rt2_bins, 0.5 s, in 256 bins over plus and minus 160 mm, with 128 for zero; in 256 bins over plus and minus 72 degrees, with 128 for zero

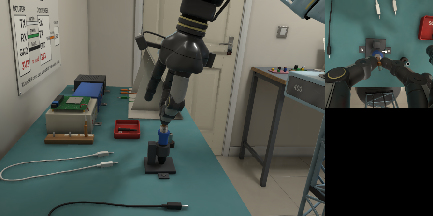R 592 70 988, 19 -10 -98, -6 -99 9, 2, tips 0 -14 175, 30 95 176, 0 12 177, -30 100 174. Camera 717 628 1186, -19 -93 -31, -98 18 6

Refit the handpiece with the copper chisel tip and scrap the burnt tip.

0 128 128 128 128 128 128 247 128 116 133 128 128 128 128 148 138 128 128 128
